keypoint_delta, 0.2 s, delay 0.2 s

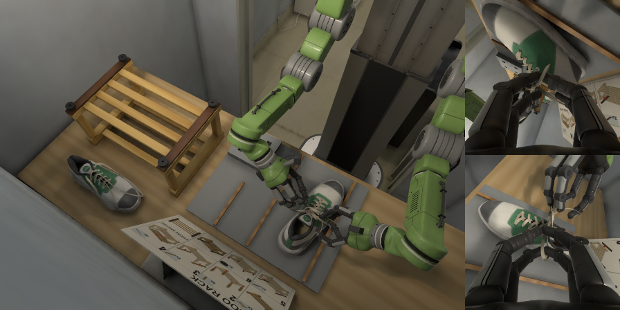R 149 891 354, 59 66 -46, -28 -37 -89, 0, tips 19 -8 146, 18 8 147, -18 7 143, -18 -4 142. L 220 891 289, -58 67 46, -28 37 -89, 0, tips 18 2 144, 18 -9 144, -18 -8 147, -18 31 147. Base. Camera 1024, -4 87 49, 100 4 0

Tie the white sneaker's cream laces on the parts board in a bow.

R502496489510495507502504507t500500500i500500500m500491495r500507497 L499496511489494493496503492t500495497i500511495m500501499r500500500 B500500500
